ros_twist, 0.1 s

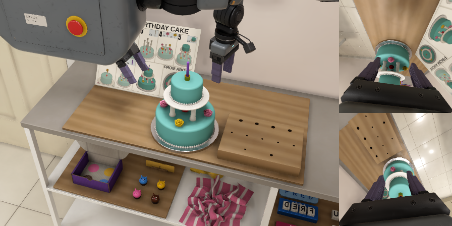R 302 -317 325, 0 0 -100, -94 33 0, 60. L 379 -2 207, -8 -51 -85, 99 -16 1, 80. Base. Camera -750 -444 1054, 73 21 -65, 28 -96 1

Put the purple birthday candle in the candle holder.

finished: true
